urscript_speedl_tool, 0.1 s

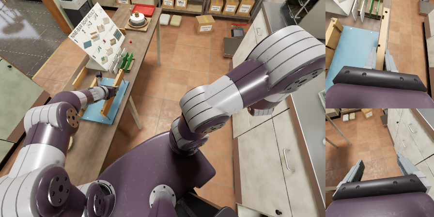R 397 537 391, 26 60 76, 96 -6 -28, 94. L -291 646 482, 14 69 71, 98 0 -20, 22. Base. Camera 769, 0 88 47, 100 0 0

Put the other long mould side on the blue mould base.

speedl(in_tool([0.000, 0.000, 0.000, 0.00, 0.00, 0.00]), a=5) # right
rq_move(0) # right
speedl(in_tool([-0.011, -0.005, 0.008, 0.00, 0.00, 0.00]), a=5) # left
rq_move(255) # left
set_base([0.000, 0.000, 0.00])
